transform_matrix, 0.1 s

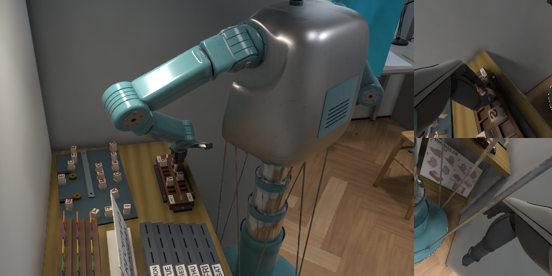R 161 -151 -5, -11 -10 -99, 76 63 -15, 96, tips 15 -12 123, 21 106 124, 4 106 125. L 250 223 45, 2 1 -100, -87 48 -1, 5, tips 15 -31 124, 16 -59 125, 6 -45 63. Base. Camera -578 987 869, 57 -63 -53, -71 -70 7
right matrix: -0.640 0.760 -0.112 0.161 0.768 0.633 -0.098 -0.151 -0.003 -0.149 -0.989 -0.005; gripper: 0.096; thumb: 0.015 -0.012 0.123; index: 0.021 0.106 0.124; middle: 0.004 0.106 0.125
left matrix: -0.484 -0.875 0.020 0.250 -0.875 0.484 0.014 0.223 -0.022 -0.011 -1.000 0.045; gripper: 0.005; thumb: 0.015 -0.031 0.124; index: 0.016 -0.059 0.125; middle: 0.006 -0.045 0.063
base: 0.000 0.000 0.000

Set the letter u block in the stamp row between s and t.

left matrix: -0.483 -0.875 0.019 0.250 -0.875 0.484 0.014 0.223 -0.021 -0.010 -1.000 0.044; gripper: 0.000; thumb: 0.017 -0.045 0.119; index: 0.018 -0.045 0.120
